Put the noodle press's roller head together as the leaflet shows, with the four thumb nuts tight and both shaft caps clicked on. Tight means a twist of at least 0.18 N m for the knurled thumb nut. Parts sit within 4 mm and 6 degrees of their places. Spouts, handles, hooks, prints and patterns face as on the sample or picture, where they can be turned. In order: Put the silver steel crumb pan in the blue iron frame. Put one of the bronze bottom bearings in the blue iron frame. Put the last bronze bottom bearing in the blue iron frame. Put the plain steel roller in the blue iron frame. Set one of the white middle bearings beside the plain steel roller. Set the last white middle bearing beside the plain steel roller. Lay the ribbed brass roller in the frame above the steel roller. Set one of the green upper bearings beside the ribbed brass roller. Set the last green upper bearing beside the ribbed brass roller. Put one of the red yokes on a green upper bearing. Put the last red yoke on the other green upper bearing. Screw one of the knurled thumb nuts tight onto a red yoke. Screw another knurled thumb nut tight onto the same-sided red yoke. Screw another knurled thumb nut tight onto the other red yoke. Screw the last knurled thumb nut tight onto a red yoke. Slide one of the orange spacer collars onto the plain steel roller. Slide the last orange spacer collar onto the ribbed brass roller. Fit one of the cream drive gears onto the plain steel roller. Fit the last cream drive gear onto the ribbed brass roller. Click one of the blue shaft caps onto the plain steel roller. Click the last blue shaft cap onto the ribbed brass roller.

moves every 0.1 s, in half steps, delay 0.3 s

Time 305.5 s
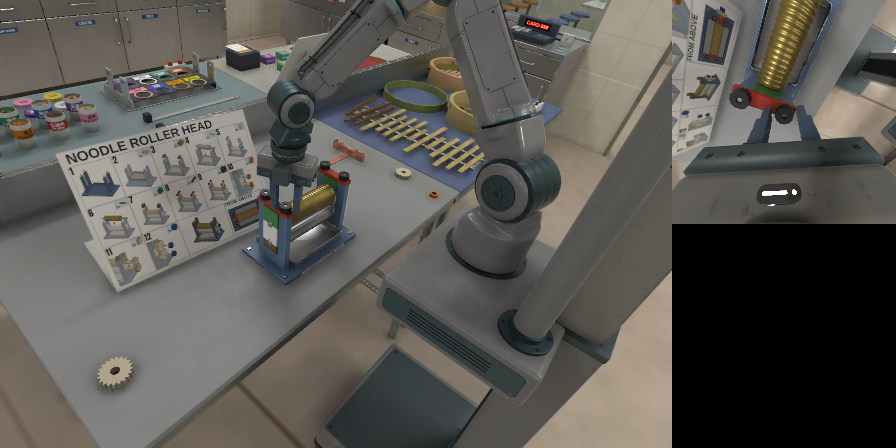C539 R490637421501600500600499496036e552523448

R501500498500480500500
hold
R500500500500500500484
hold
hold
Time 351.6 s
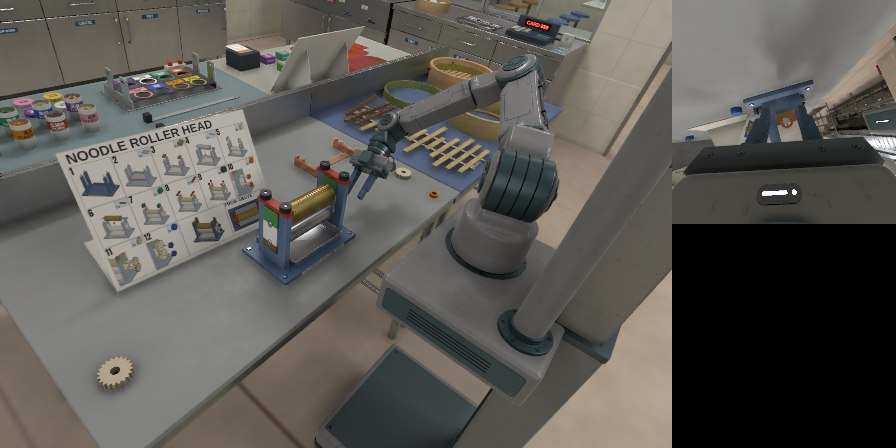C539 R536666484459568439575487435058e623572490

R607502554566476489500
R609502555566476484500
R609500555565476479500
R603498552559476476500
R570496538540482482500
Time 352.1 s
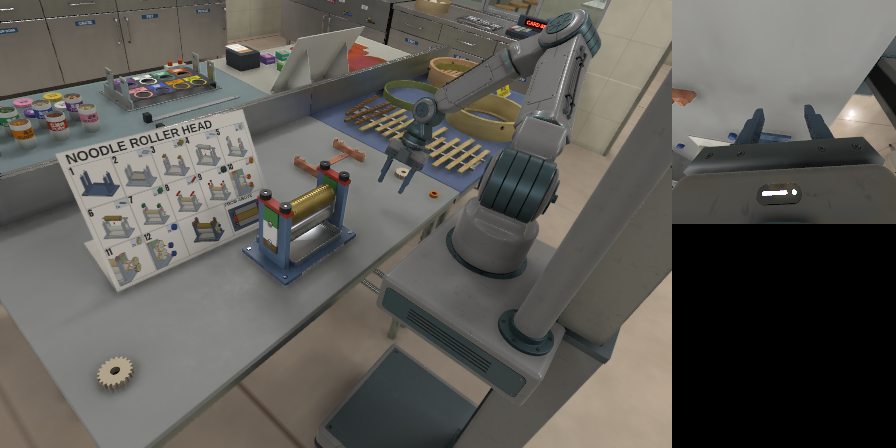C539 R563666497473594481586515451058e630550477

R537496521523490489500e447466485
R526500515515494492500e449478494
R522502514513496493500e432480497
R521498511511496492500e432480497
R522498505509494491500e475490496
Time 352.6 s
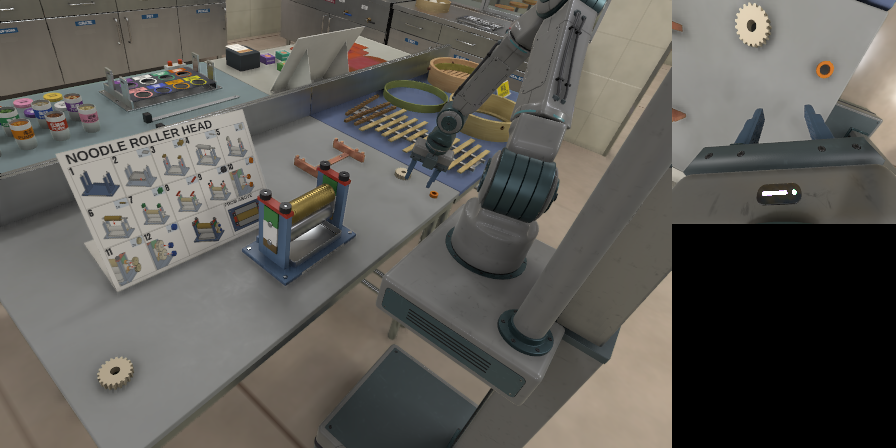C539 R583666506488598516595517473058e617530467

R526498506511494492500e521502497
R524498514513496493500e546508498
R521498515513496493500e550512498
R528502516515494492500e559518499
R550508525526488484500e584534502
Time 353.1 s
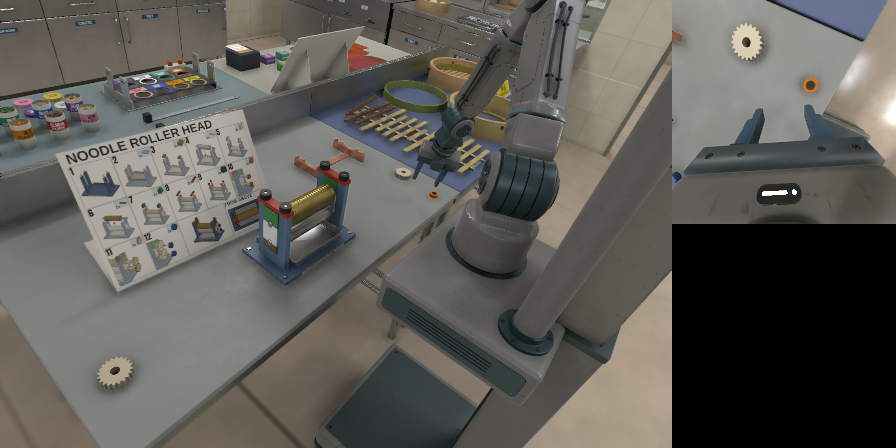C539 R589665509493596526597512479058e608526466

R564512533534486477500
R541520525529490483500
R511524510516494490500
R501516503
R500506500
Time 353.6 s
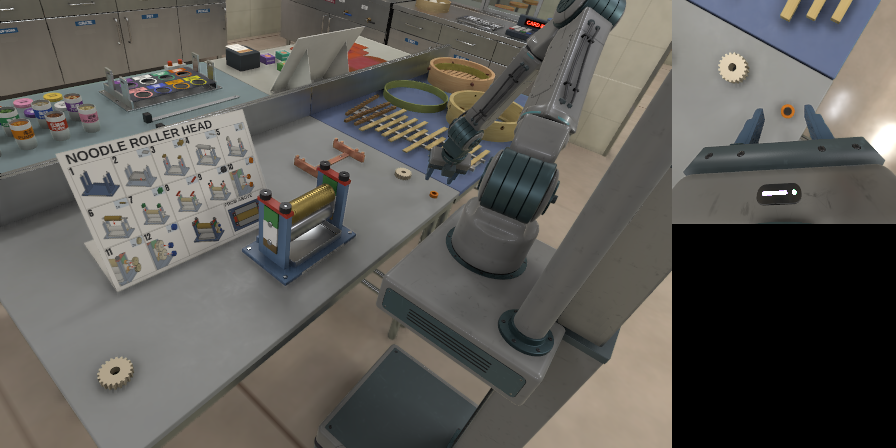C539 R601667515503589546599502489058e627534467

hold
hold
hold
hold
hold
R498512499
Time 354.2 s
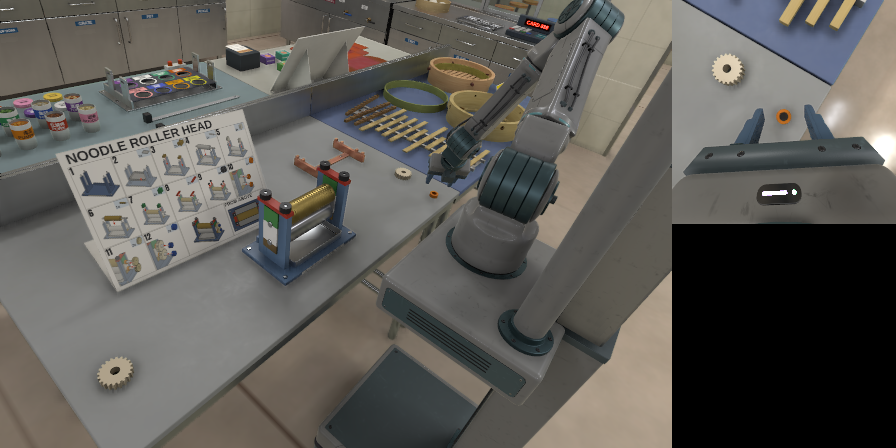C539 R601670515505587549600499491058e631540470

R496524500
R497536501
R498540499499498502500
R500536500
R500526500500500500500
R500512500
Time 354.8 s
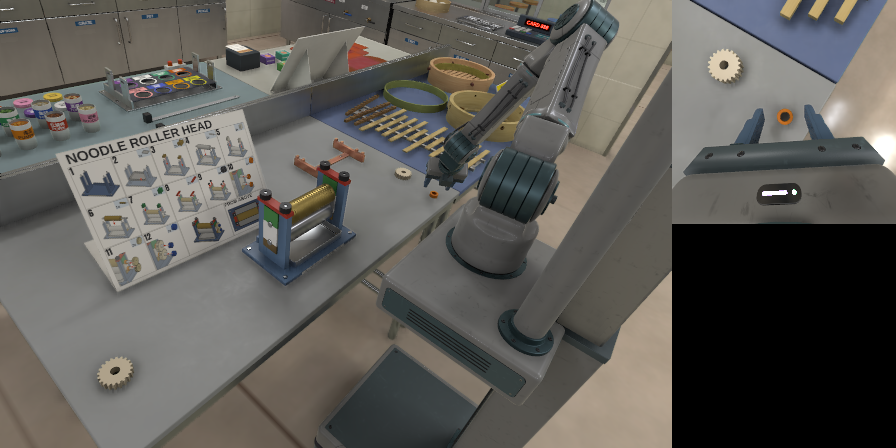C539 R600676516505587549600500491058e634547474

hold
R501500498
R500500500500500500460
R500500500500500500460
R500500500500500500460
